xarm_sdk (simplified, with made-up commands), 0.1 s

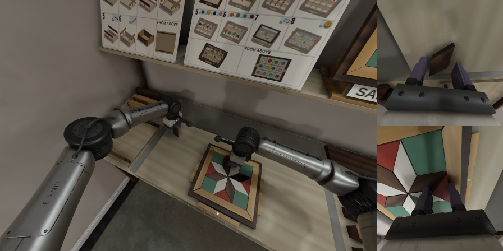R 496 -179 60, 0 1 -100, 94 -34 0, 36. L 670 127 49, 0 0 -100, -82 57 0, 56. Base. Head 5 51. Camera 236 7 618, 63 6 -78, 9 -100 0
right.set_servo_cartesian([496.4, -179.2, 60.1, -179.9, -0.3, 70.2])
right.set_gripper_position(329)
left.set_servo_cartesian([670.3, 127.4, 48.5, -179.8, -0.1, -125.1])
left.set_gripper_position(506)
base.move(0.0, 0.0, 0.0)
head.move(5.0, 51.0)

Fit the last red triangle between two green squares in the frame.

right.set_servo_cartesian([496.4, -179.2, 56.1, -179.9, -0.3, 70.2])
right.set_gripper_position(249)
left.set_servo_cartesian([670.3, 127.4, 43.5, -179.8, -0.1, -125.1])
